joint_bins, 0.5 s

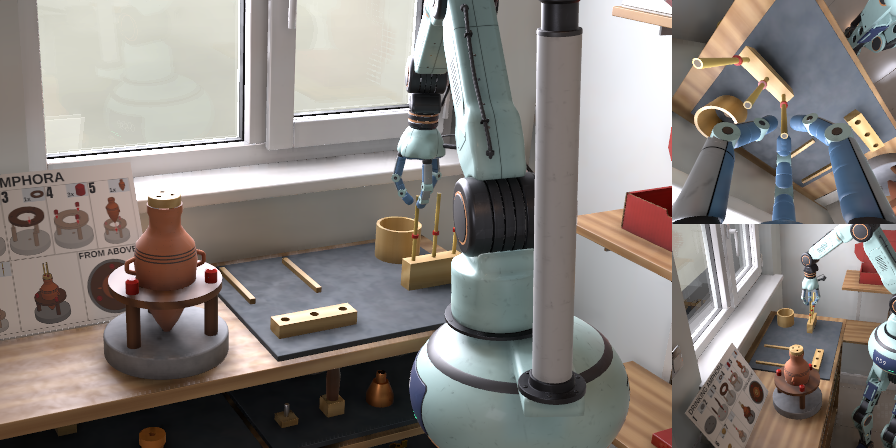R joints 79 28 103 7 49 -131, 85 -486 206, -1 1 -100, 68 73 0, 18, tips 0 -17 146, 15 8 147, -14 8 147. Torso joints 304. Base. Camera 166 1370 830, 4 -94 -35, -100 -6 4

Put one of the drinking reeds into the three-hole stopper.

128 128 128 128 128 128 3 128 135 128 122 124 127 135 124 127 128 128 128 128
